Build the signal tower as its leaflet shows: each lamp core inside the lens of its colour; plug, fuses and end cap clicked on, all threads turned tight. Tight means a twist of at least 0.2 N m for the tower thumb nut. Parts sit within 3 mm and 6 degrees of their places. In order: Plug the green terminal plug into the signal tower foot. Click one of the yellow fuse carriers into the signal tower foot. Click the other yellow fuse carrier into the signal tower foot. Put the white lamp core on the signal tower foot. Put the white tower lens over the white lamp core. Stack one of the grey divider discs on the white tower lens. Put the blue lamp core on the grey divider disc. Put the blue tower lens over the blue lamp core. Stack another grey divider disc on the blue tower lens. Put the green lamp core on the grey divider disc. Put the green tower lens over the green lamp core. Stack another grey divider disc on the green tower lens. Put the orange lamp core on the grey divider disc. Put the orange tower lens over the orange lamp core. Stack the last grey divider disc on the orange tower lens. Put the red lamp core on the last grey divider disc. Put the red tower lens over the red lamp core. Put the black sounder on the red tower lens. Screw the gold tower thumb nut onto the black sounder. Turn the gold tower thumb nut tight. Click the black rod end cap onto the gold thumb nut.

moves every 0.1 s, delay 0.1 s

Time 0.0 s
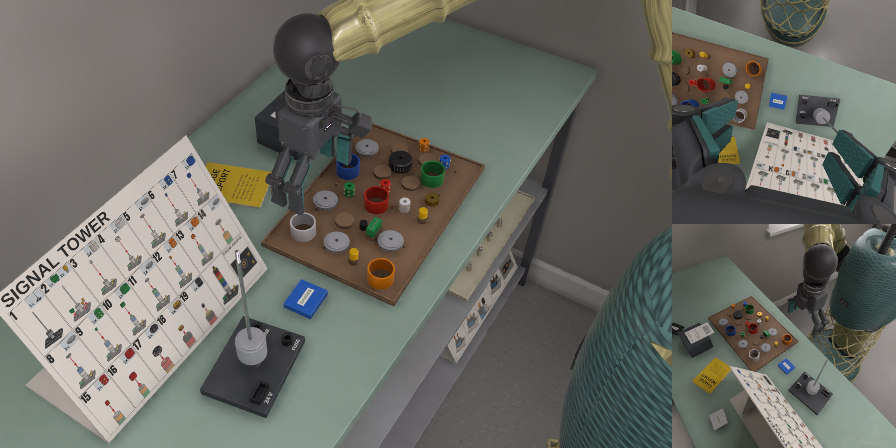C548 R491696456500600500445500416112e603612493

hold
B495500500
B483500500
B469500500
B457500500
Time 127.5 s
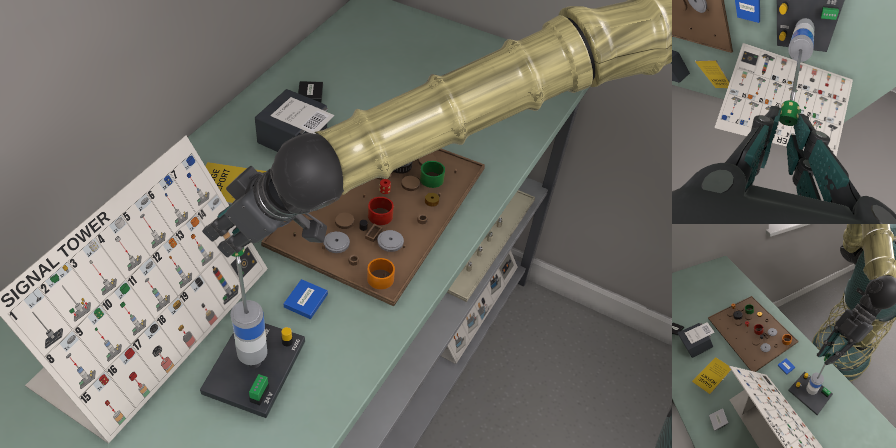C548 R464695430448579533446500416021e606620442

hold
hold
hold
hold
R500509500
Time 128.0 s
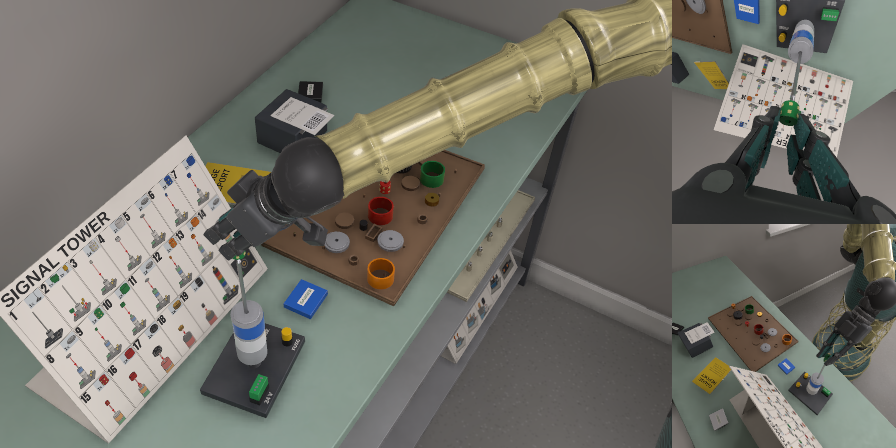C548 R464696430448579533446500416021e606620442

R500521499
R500534500e492506497
R500542500e489508496
R500547500e487509493
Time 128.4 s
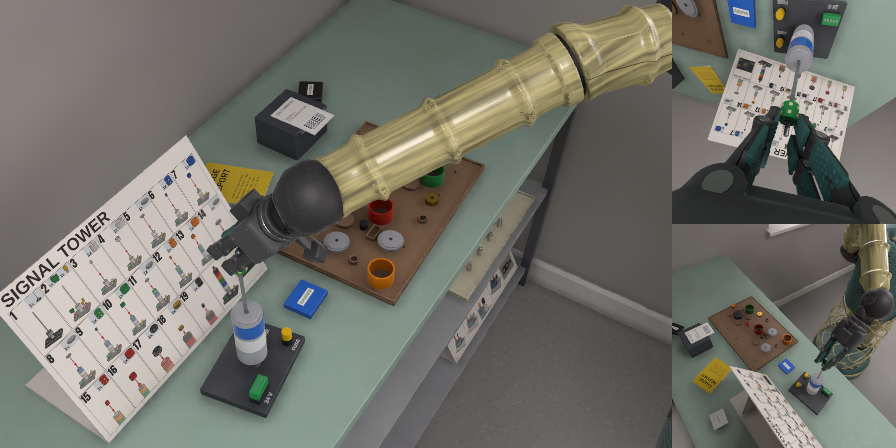C548 R464709430449579533446500416021e602623441

R501547500e487510494
R501541500e486513505
R500532499e488513509
R501522500
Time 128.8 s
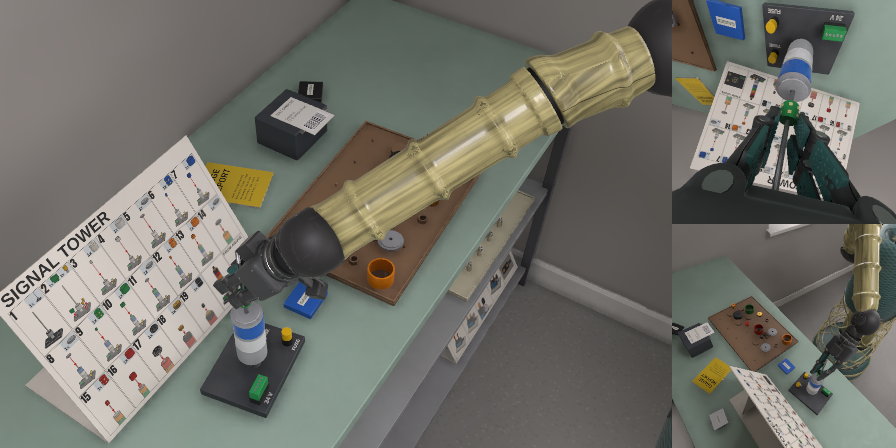C548 R464727430449579533446500416021e597628441

R501513499
R501505499
hold
hold
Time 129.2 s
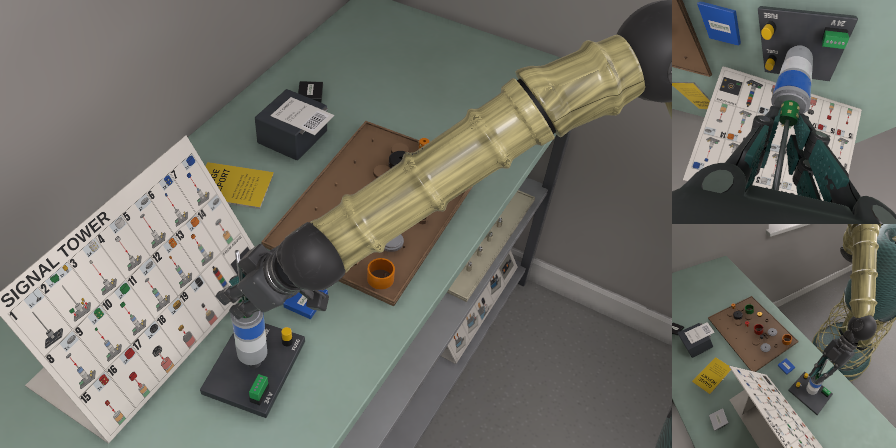C548 R464730430448579533446500416021e596629440

R500501500500500499512
hold
R500500500
hold
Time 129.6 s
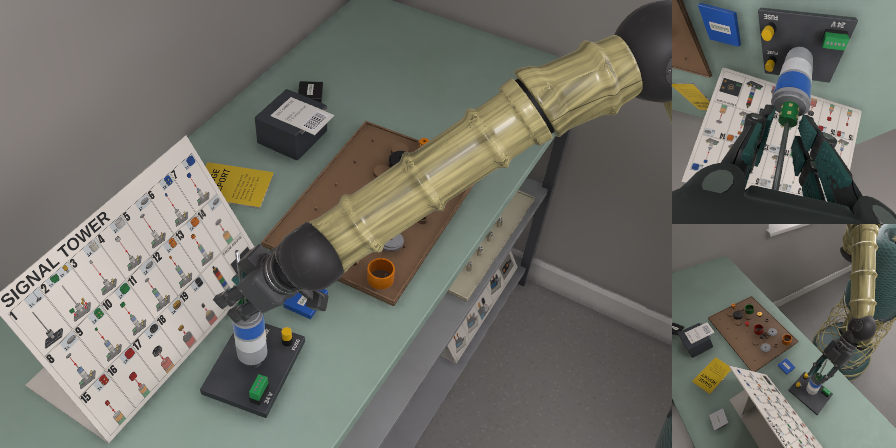C548 R464731430449579533446501416033e595629441

hold
hold
hold
R508495495
R517490490
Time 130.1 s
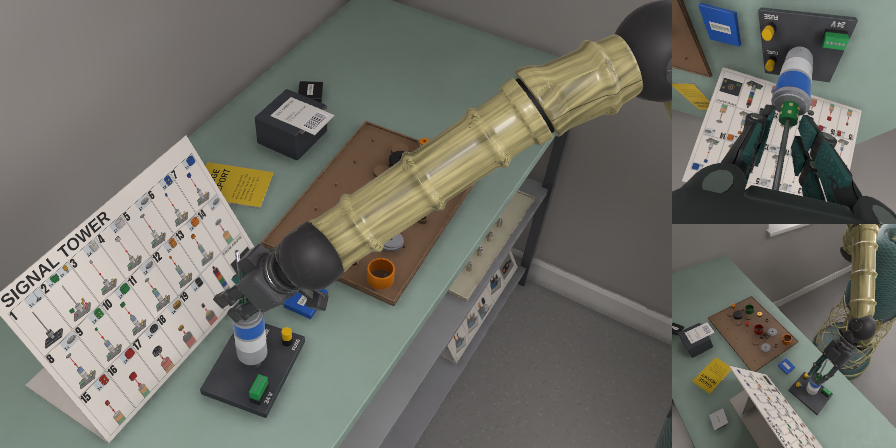C548 R465730430449579533446501416033e597628440

R525485484e520481493
R529483483500499500500e523479494
R531488490500497500500e525480500
R532495500500495500503e526482508
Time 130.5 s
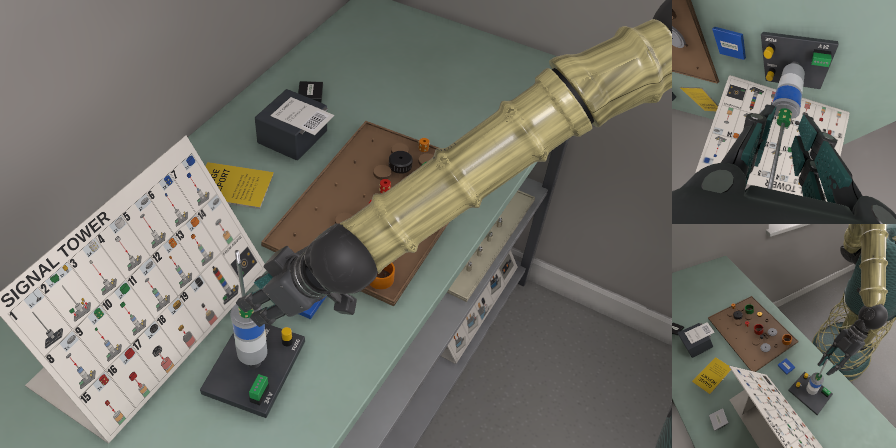C548 R477724423448579532448500415033e606619438

R533501514500492500500e527484520
R532505527500490499504
R529508538499489499500
R526510544499488499500e525495547
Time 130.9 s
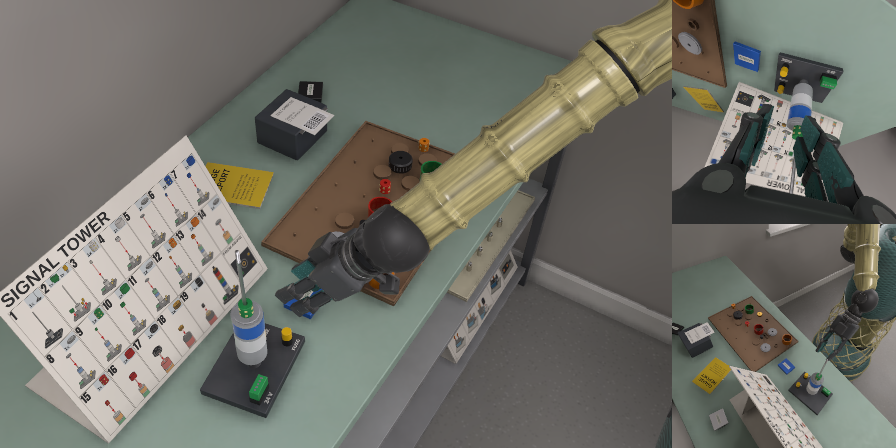C548 R491726434444579525460500408039e618613449

R525511546500488500500e524499551
R525512548500488500504
R525512547500488499500
R525511547500488499503e528511559
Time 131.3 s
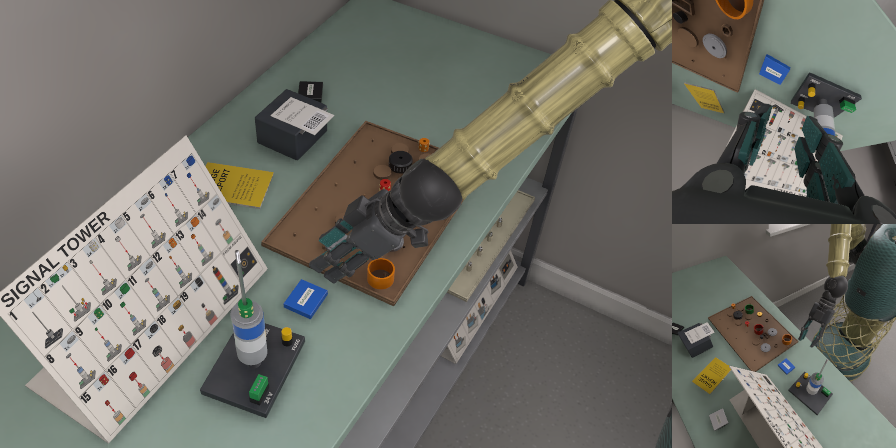C548 R502731454440579514478500402043e629614471

R525511547500488500500e531517564
R525511547500488500500e534523568
R525511547500488500500e536529569
R524511546500488500504e537530562
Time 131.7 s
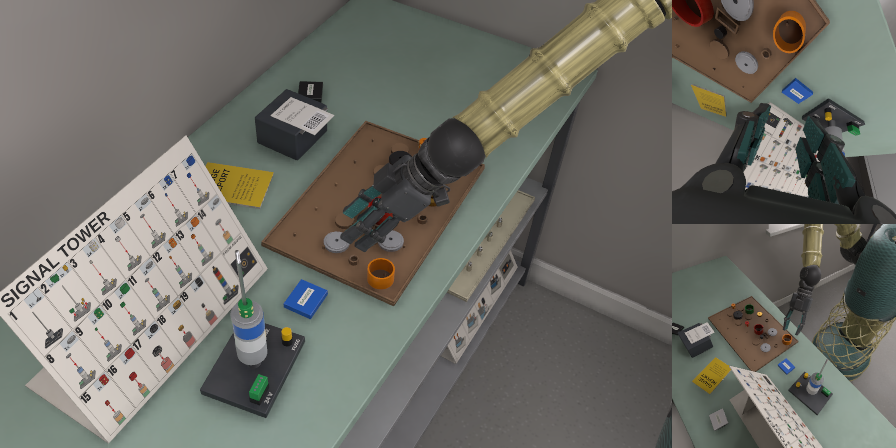C548 R513736475439579502497500400046e644623500

R524511546500488500500e537528552
R525510546500488499500e539529546
R525510546500488499500e540534546
R525511547500488500505e541539544
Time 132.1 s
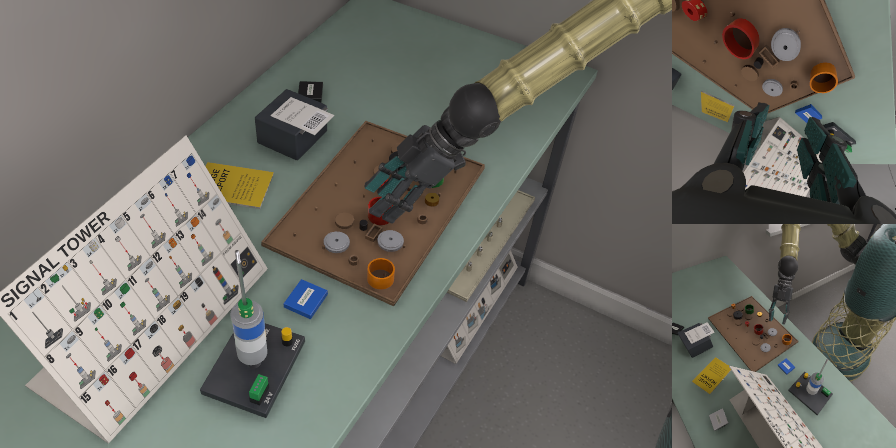C548 R524741495440580491515500401050e661637521

R525512548500488500500e540539539
R525512547501488500500e538539534
R524510546501488500500e538545534
R525510546500487500505e538551533
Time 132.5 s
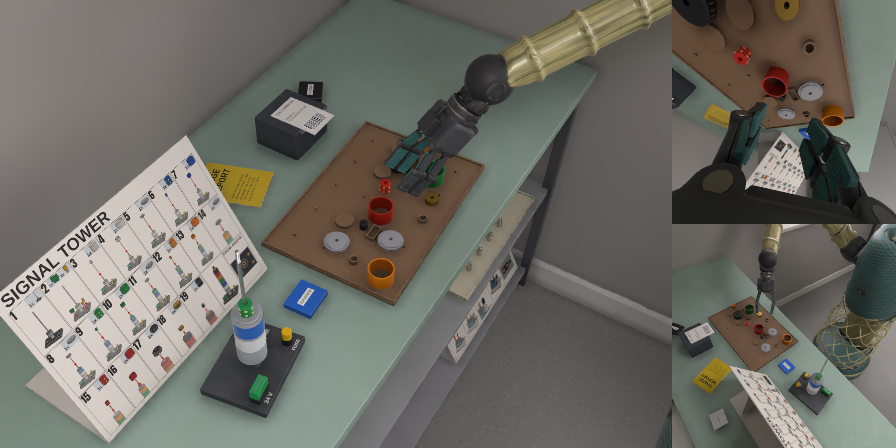C548 R535746515443580480533500405055e679655538

R525512547500488500500e535551528
R524512546501488500500e530546522
R521512539501490499500e522537515
R517514531500492499500e514528510
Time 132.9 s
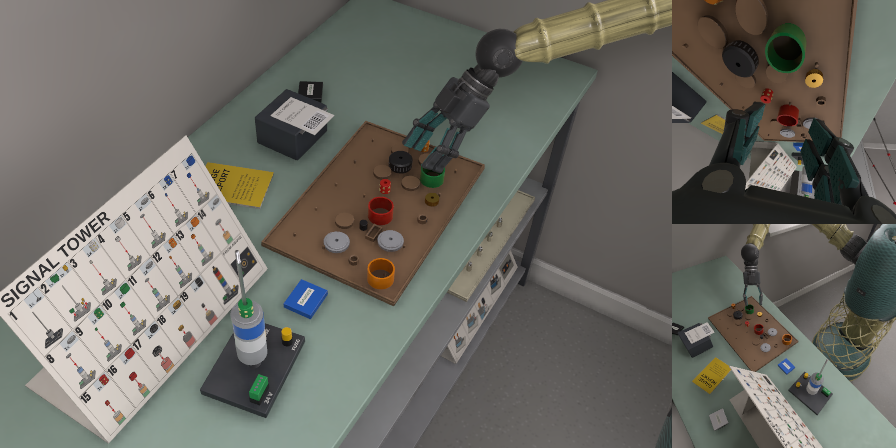C548 R546751535447580470549500413060e692675548

R510517519500495500500
R504519509501497500500
R501513502
hold
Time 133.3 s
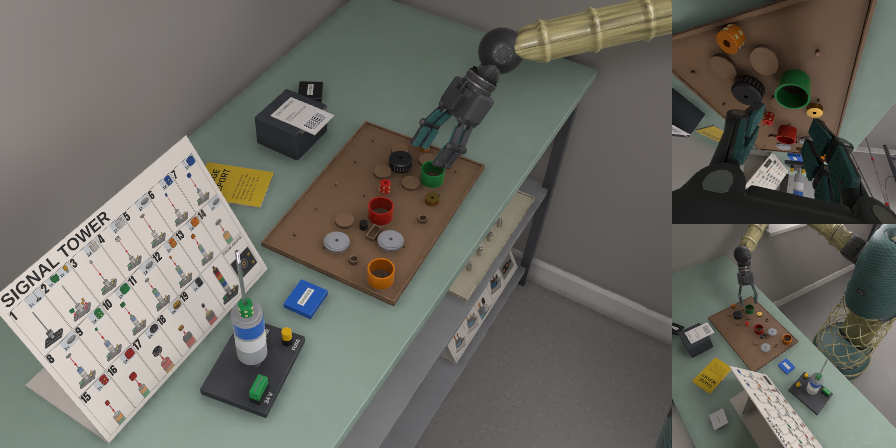C548 R549759541449580467554500416060e694681550

hold
hold
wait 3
R499499498
hold
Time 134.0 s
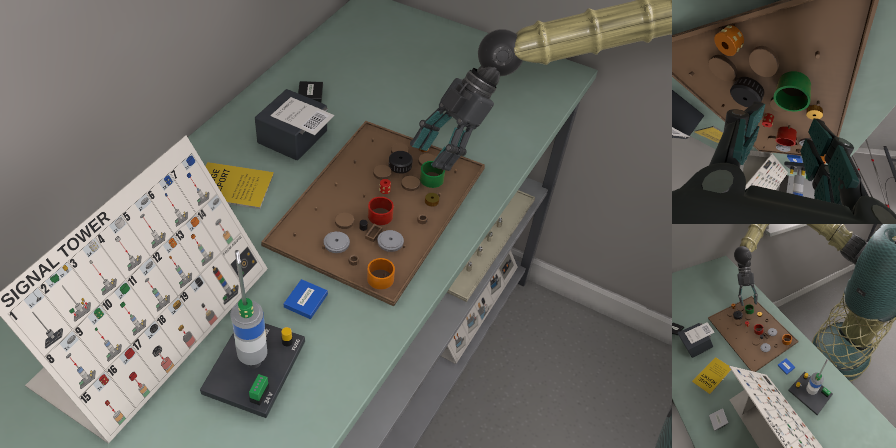C548 R549758540449580468554500416060e694681550

hold
hold
R500506500
R499513499
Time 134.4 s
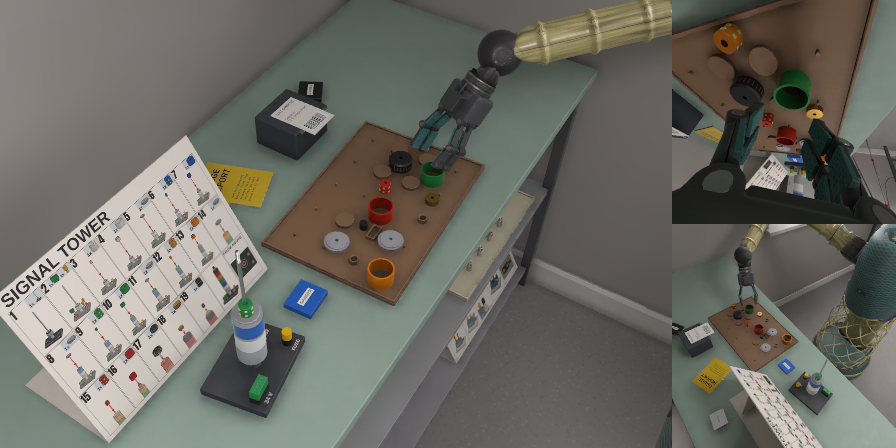C548 R549759540449580468554500416060e693681550

R499519499
R500520499
R500515500
R500510500
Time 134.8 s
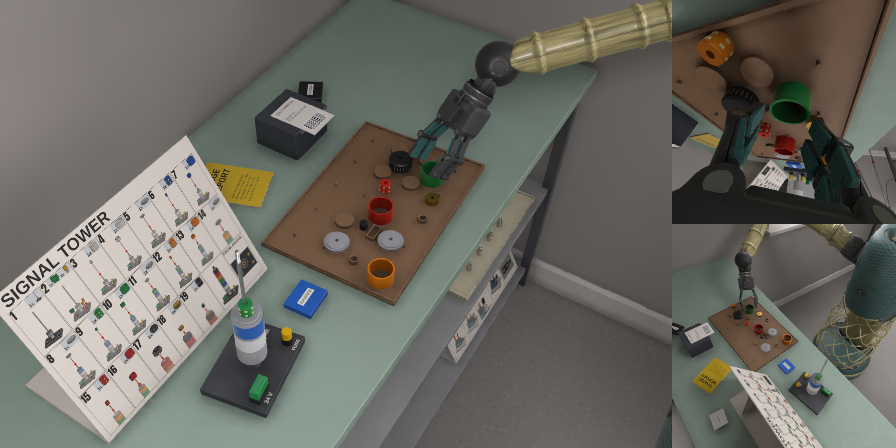C548 R548767540449580468554500416060e692683551

R500505499
hold
hold
R500499500500500500479
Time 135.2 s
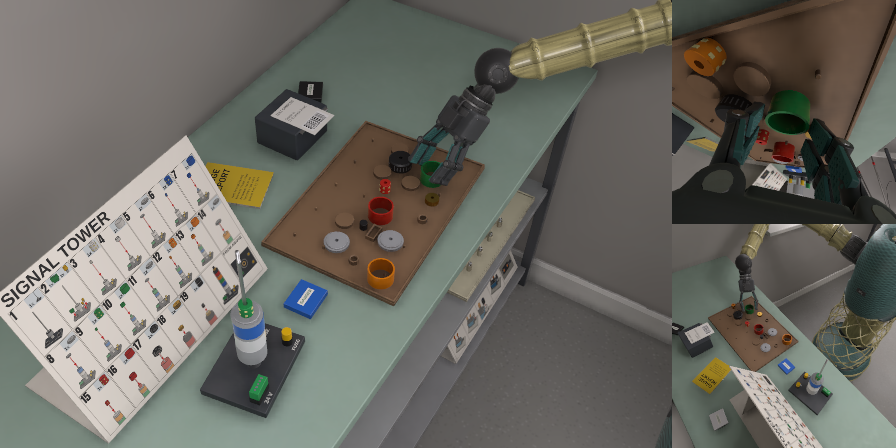C548 R549769540449580468554500416060e691684551

hold
hold
hold
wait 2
R500491499
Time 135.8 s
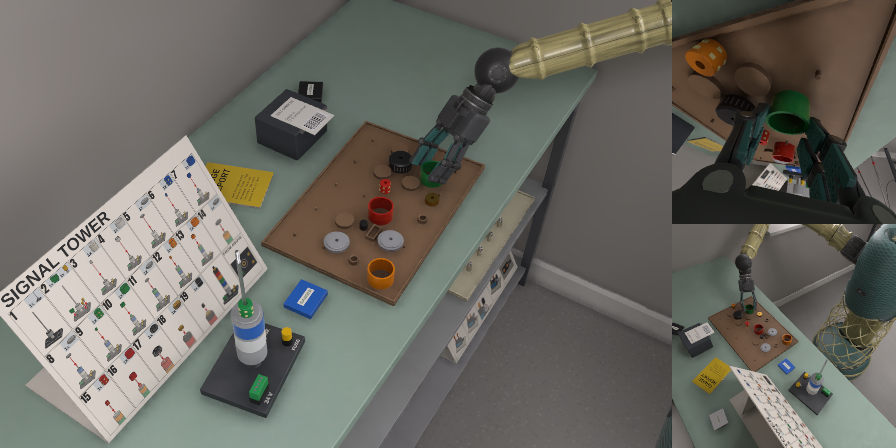C548 R549769540449580468554500416049e691684551

R499480499
R499470497500501500500
R497464495e505489496
R491466487500503500500
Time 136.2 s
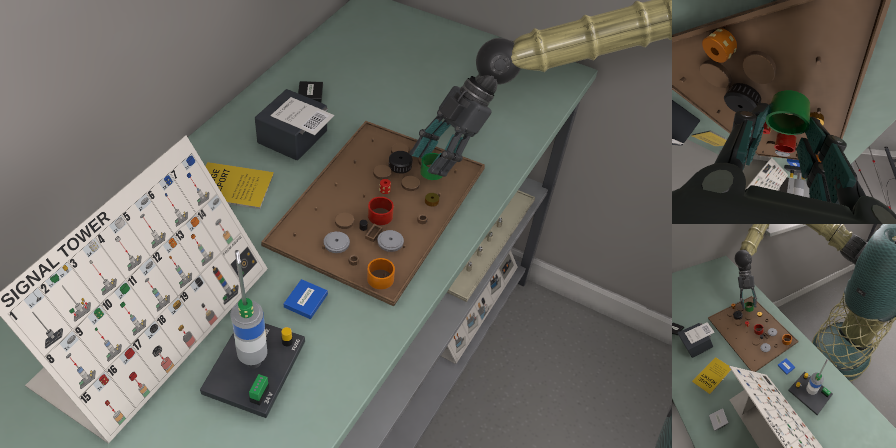C548 R548759540449580468553500415049e693680549

R483472478500506500500
R476476469500509500500
R472476463500510500500
R471475461500511500500
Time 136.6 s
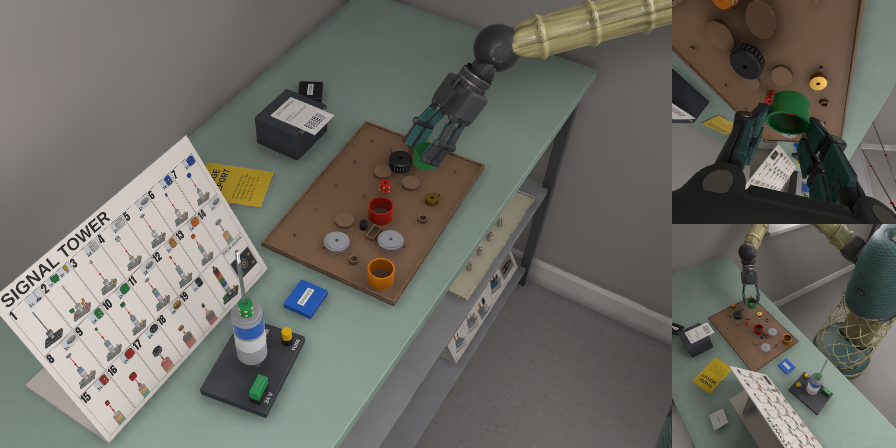C548 R540747530446580474544500410049e685666544

R472476461500511500500
R471476461500511500500e467455470
R471476461500511500500e465454465
R471476462500511500500
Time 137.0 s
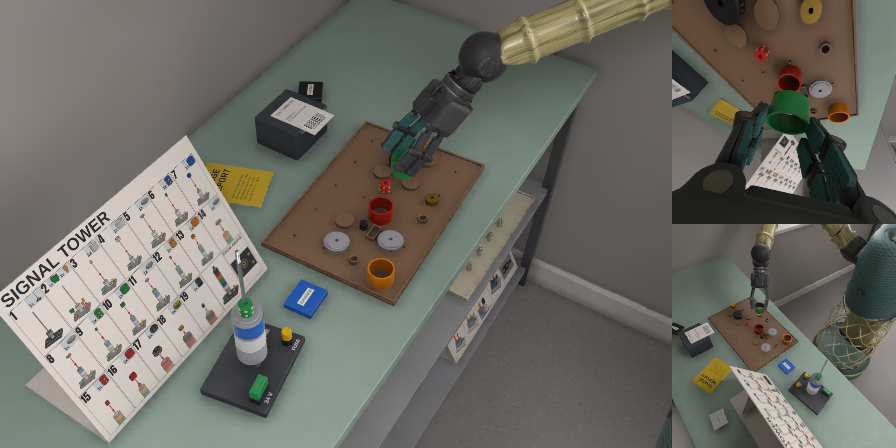C548 R527736513442580483528500404049e671645530

R471476461500511500500
R471476460500511500500
R472477461500511500500
R472476462500511500500
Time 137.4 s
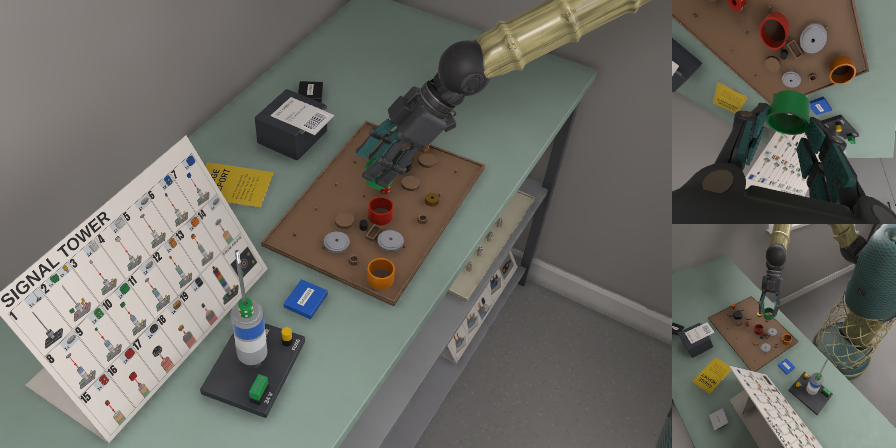C548 R514726496440580493511499401049e655625507

R471476462500511500500
R471477462500511500500e470474440
R471477462500511500500e472478440
R472476462500511500500e474482440
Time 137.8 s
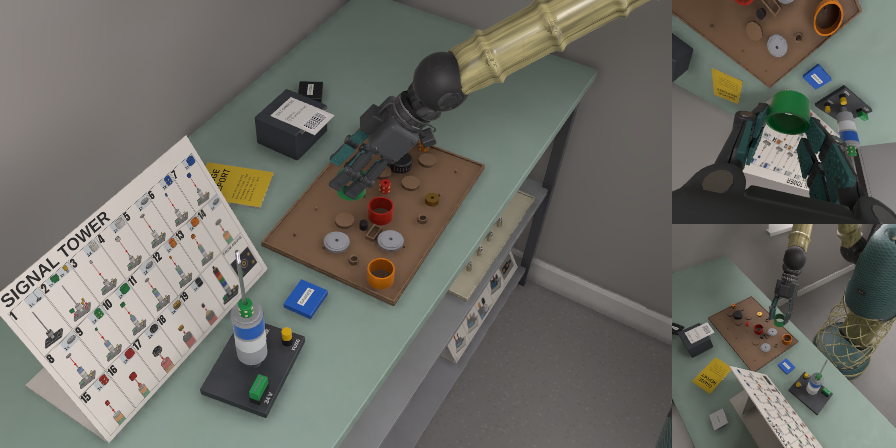C548 R502715480440580503494499400049e641613481

R472476462501511500500e475486440
R471477462501511500500e476490441
R471477462500511500500e477494443
R472477462500511500500
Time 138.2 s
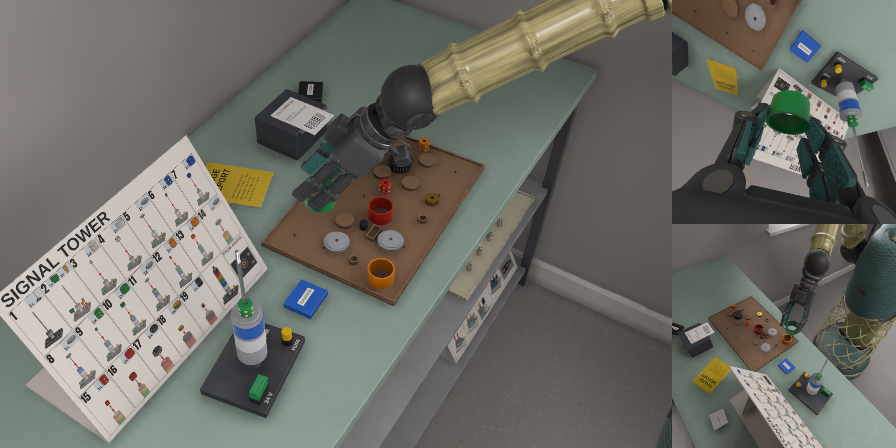C548 R489705464442580514477500403049e630608455

R472476462500511500500
R471476462500510500500
R471477462500510500500e478507457
R472478464500511501500e477510471
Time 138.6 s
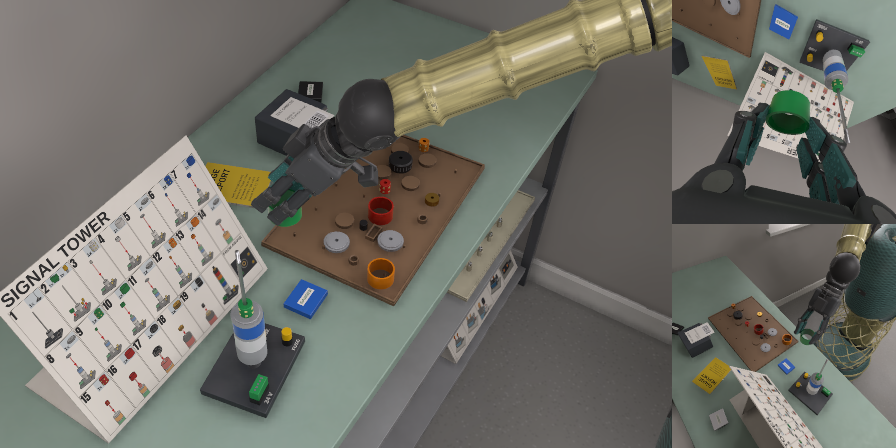C548 R476694447445580523461500408049e621610434

R474479466501511501500e477513487
R477487471501509500500e477515497
R482498477500507500500e478515502
R489515486e483513510
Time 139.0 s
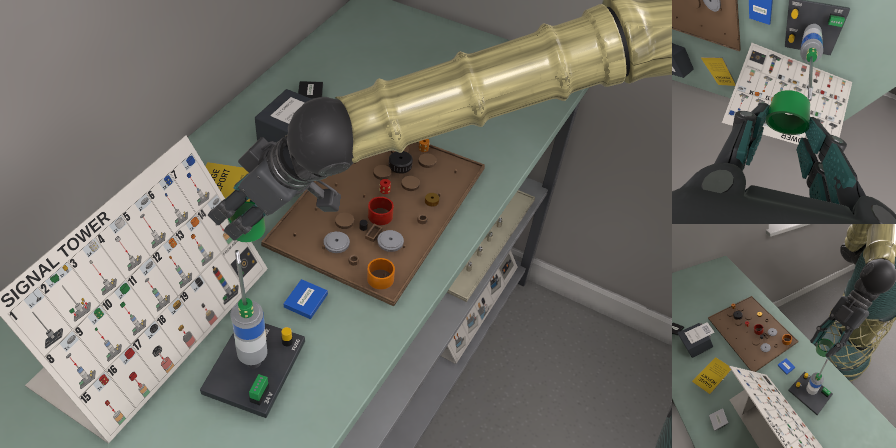C548 R466687433449580531448500415049e610616431

R495531494500501501500e487511516
R499543499e488510513
R500549500e487511513
R501551499e486512508
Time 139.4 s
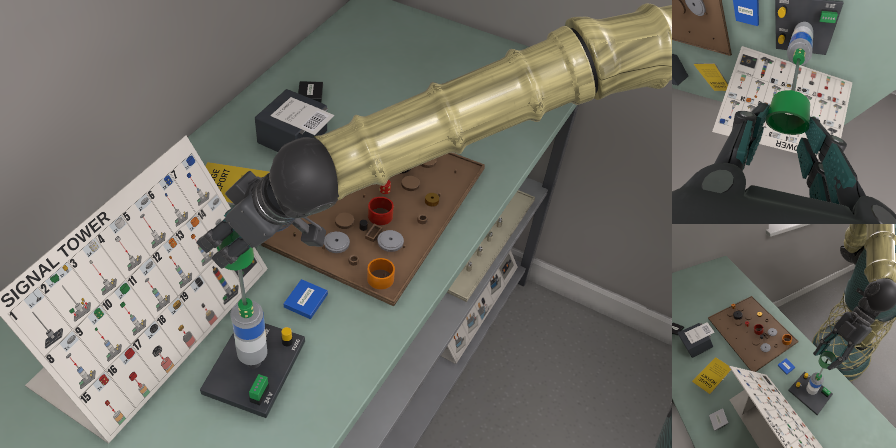C548 R463702430449580533446500416049e604621437

R501547500e486512507
R501536499e487511510
R501524500e491508508
R500512500
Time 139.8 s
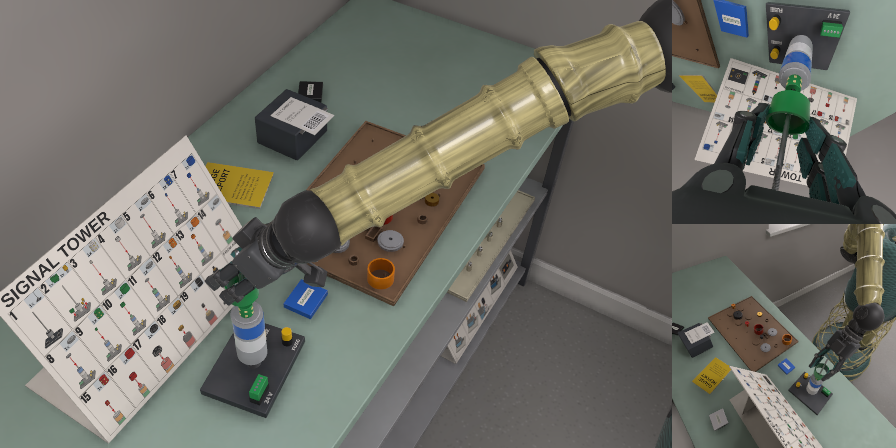C548 R464720430450580533446500416049e599626440

hold
hold
hold
hold
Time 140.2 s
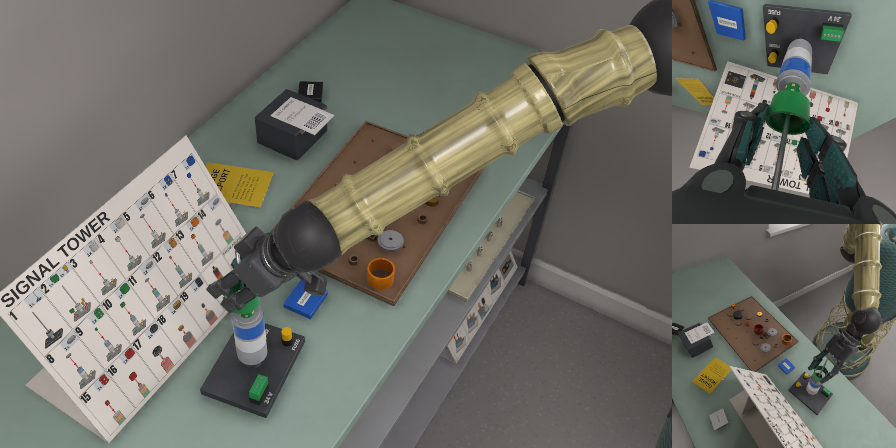C548 R463722430449580532446500416049e598626440

hold
R501500500
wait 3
R501506500
R502513500
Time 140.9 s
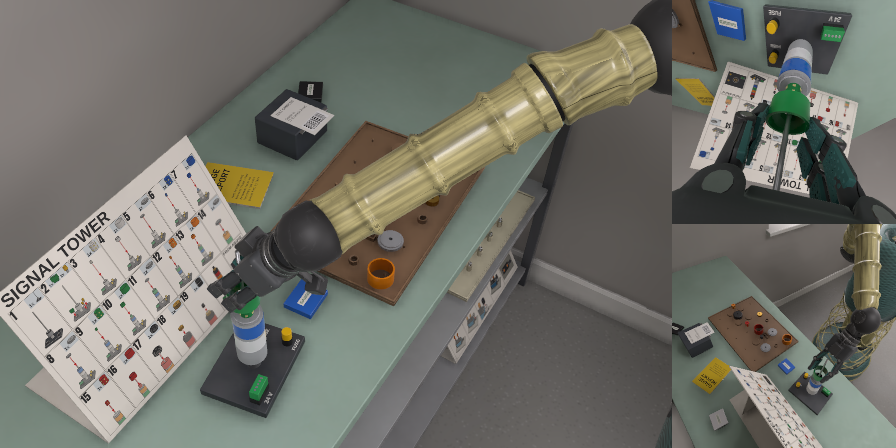C548 R464722430449580532446500416049e598626440

R501516499
R500514499e494506504
R500510500e494506511
R500507501e496505510
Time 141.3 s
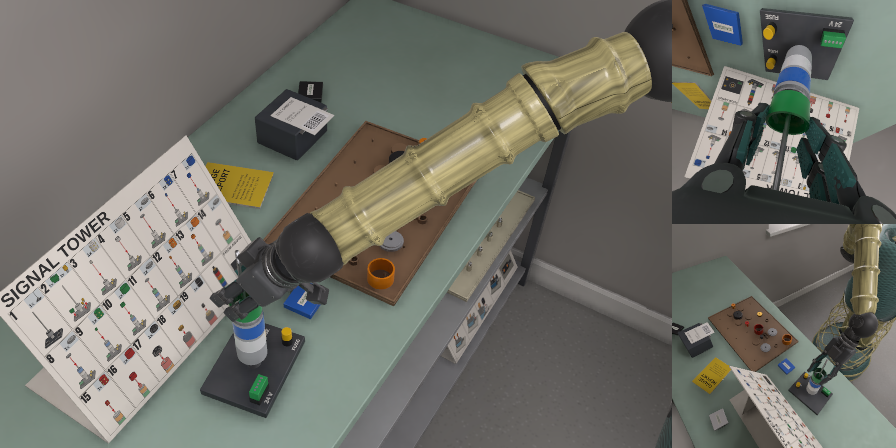C548 R464729430450580533446500416049e596628441

R501503500e498503506
R501501499e499501502
hold
hold
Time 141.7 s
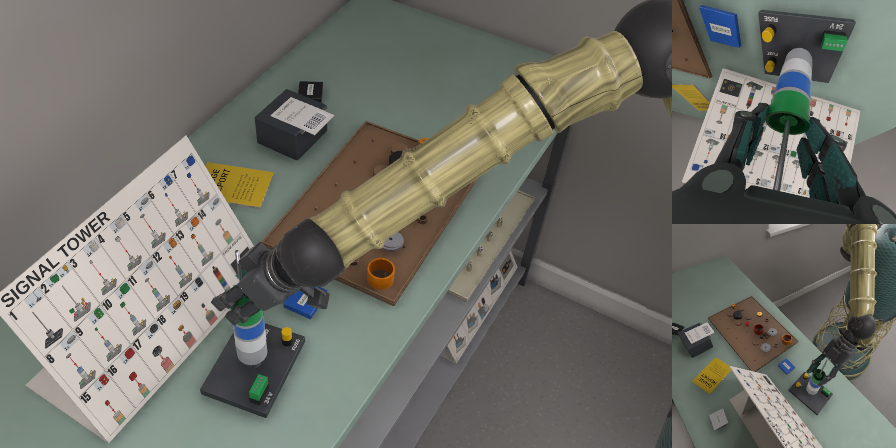C548 R464730430449580532446500416049e596629442

R500500500500500500512
hold
hold
hold
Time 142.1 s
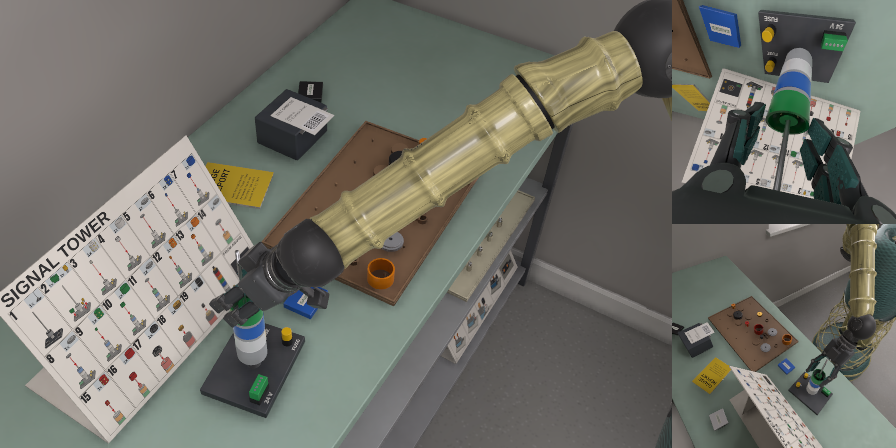C548 R464730430449580532446500416061e596629442

hold
hold
R507496495
R515491490
R523486486e517484494
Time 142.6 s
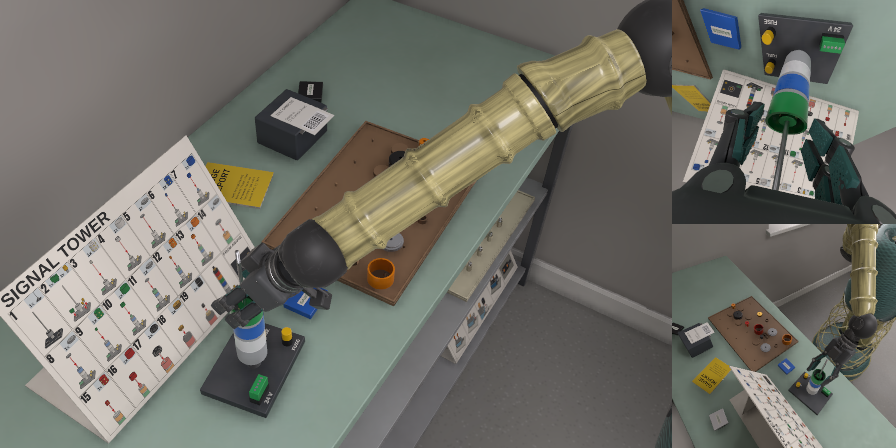C548 R467729428449580532446500416061e598626441

R526485485e520483494
R524491491500499500500e519485498
R521497499500497500500e517488505
R521504512500494499500e516490516
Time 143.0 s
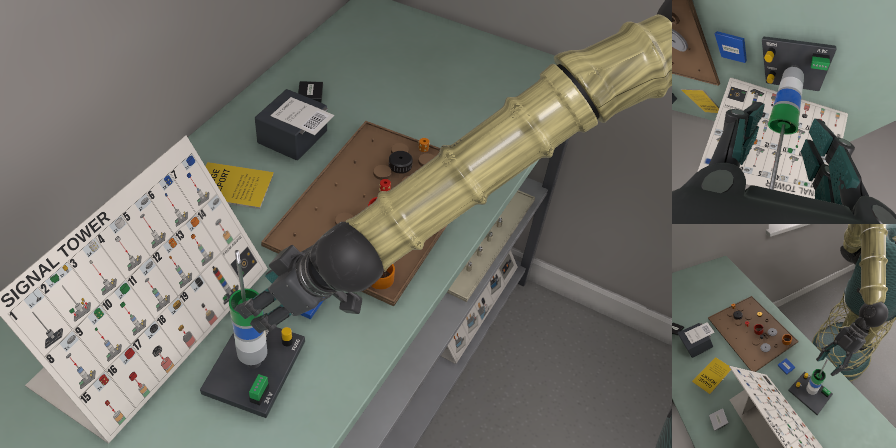C548 R477724424448579532448500415061e607620440

R522510523500491499500e517491525
R523514532500488500500e518493533
R523517537500487500500e519496540
R521519542500487500500e517501545
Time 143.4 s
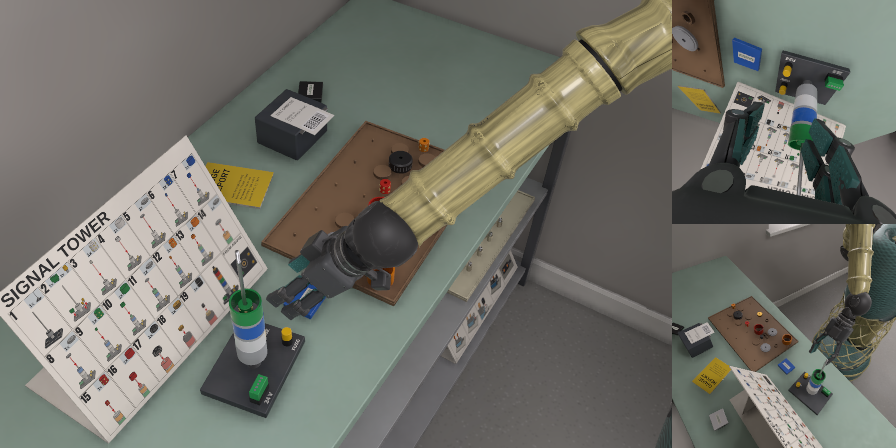C548 R487730437444579523463500407061e615616453

R517519544499486500500e515505549
R513519545499486500500e513510554
R509519546500487500500e512517558
R507519547500487500500
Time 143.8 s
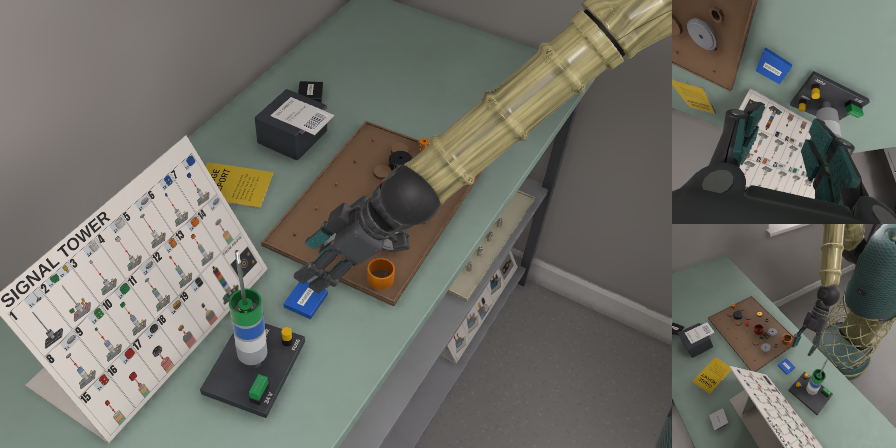C548 R493739456440580510483500402061e621621475

R505519547500487500500
R505518548500487500500
R505518547500487500500e521545575
R506518547500487500500e524552574
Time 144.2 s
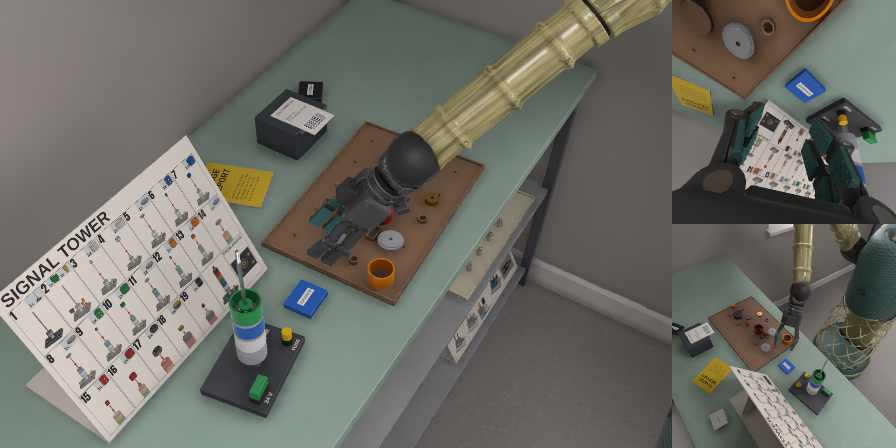C548 R496747477440580498503500400061e628636506

R506518546500488500500e524554566
R504519538500489501500
R503520529500491501500
R502520516500495500500
